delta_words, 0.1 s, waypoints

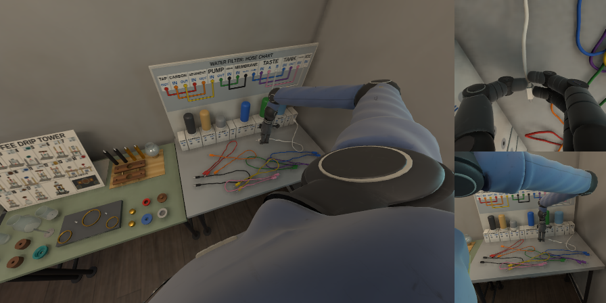R 257 860 777, -2 100 0, -6 0 -100, 3, tips 0 -16 159, 15 4 160, -15 15 161. Base. Head -34 52. Camera 904, 0 79 62, 100 0 0

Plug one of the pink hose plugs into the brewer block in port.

R left 11 down 21 away 2 cw 3 close 3t500514492i500489493m500486493 B500500500 E502500
